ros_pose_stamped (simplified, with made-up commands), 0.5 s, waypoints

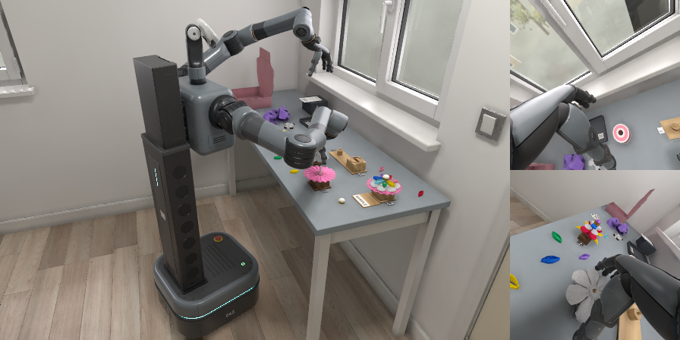R 458 -264 35, -1 0 -100, 32 95 0, 96, tips 17 -19 118, 30 112 120, 6 113 121, -19 114 117. L 596 -113 349, 0 0 -100, -100 0 0, 96, tips 17 13 122, 29 -106 123, 6 -107 125, -18 -107 121. Base. Camera -576 -1232 757, 51 71 -49, 81 -59 -1
right_pose: {position: {x: 0.4581, y: -0.2636, z: 0.0354}, orientation: {x: -0.162, y: -0.987, z: 0.001, w: 0.004}}
right_gripper: {position: 0.0960}
right_thumb: {thumb_x: 0.0169, thumb_y: -0.0186, thumb_z: 0.1184}
right_index: {index_x: 0.0297, index_y: 0.1118, index_z: 0.1202}
right_middle: {middle_x: 0.0056, middle_y: 0.1126, middle_z: 0.1211}
right_ring: {ring_x: -0.0187, ring_y: 0.1139, ring_z: 0.1170}
left_pose: {position: {x: 0.5957, y: -0.1129, z: 0.3488}, orientation: {x: -0.707, y: 0.707, z: 0.000, w: 0.000}}
left_gripper: {position: 0.0960}
left_thumb: {thumb_x: 0.0168, thumb_y: 0.0126, thumb_z: 0.1220}
left_index: {index_x: 0.0291, index_y: -0.1060, index_z: 0.1235}
left_middle: {middle_x: 0.0056, middle_y: -0.1069, middle_z: 0.1246}
left_ring: {ring_x: -0.0180, ring_y: -0.1070, ring_z: 0.1210}
base: {forward: 0.0000, left: 0.0000, turn_left: 0.000}

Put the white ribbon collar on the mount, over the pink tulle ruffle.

right_pose: {position: {x: 0.4581, y: -0.2635, z: 0.0362}, orientation: {x: -0.167, y: -0.986, z: 0.000, w: 0.002}}
right_gripper: {position: 0.0911}
right_thumb: {thumb_x: 0.0169, thumb_y: -0.0089, thumb_z: 0.1232}
right_index: {index_x: 0.0289, index_y: 0.1018, index_z: 0.1245}
right_middle: {middle_x: 0.0056, middle_y: 0.1028, middle_z: 0.1248}
right_ring: {ring_x: -0.0176, ring_y: 0.1006, ring_z: 0.1211}
left_pose: {position: {x: 0.5955, y: -0.1131, z: 0.3487}, orientation: {x: -0.707, y: 0.707, z: 0.000, w: 0.000}}
